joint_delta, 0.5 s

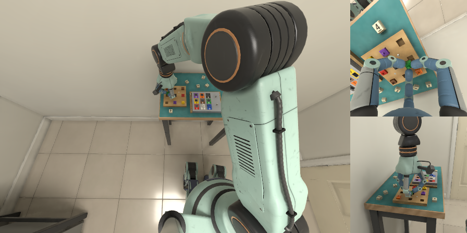R joints -33 34 90 -7 48 2, 435 300 836, -1 0 -100, 81 59 -1, 15, tips 0 -16 133, 12 7 132, -13 8 133. Torso joints 203. Base. Camera 36 217 1429, 41 5 -91, 11 -99 0

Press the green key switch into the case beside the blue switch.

R599412622516458394485t500505497i494497496m507494495 B500500500
